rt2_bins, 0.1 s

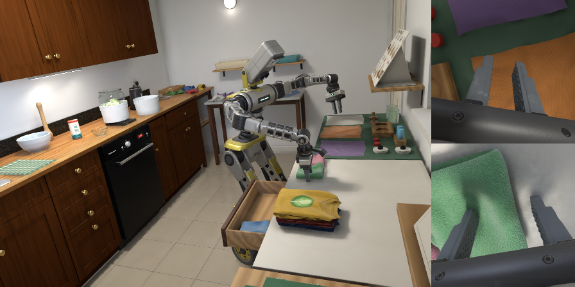R 533 -259 820, -2 19 -98, 38 -91 -18, 62. L 389 357 965, 31 -29 -90, -94 6 -34, 24. Base. Camera 1284 -1514 1501, -70 64 -31, 70 70 -14

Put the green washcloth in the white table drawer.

0 128 128 128 128 128 128 125 128 128 128 128 128 128 200 128 128 128
